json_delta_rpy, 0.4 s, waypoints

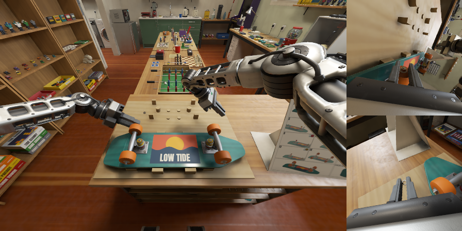R 502 -223 112, -23 -73 -64, -95 31 0, 12. L 453 164 87, 0 -82 -57, 0 -57 82, 22. Base. Head 0 45. Camera 121 0 472, 71 0 -71, 0 -100 0

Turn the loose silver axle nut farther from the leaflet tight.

{"right": {"position": {"x": 0.1, "y": -0.1, "z": 0.1}, "rotation": {"roll": 0.3, "pitch": 0.4, "yaw": 0.3}, "grip": 0.00}, "left": {"position": {"x": -0.1, "y": 9.7, "z": 7.2}, "rotation": {"roll": 0.3, "pitch": 0.0, "yaw": 0.0}}, "base": {"forward": -0.4, "left": 0.0, "turn_left": 0.0}, "head": {"pan": -0.1, "tilt": -0.1}}
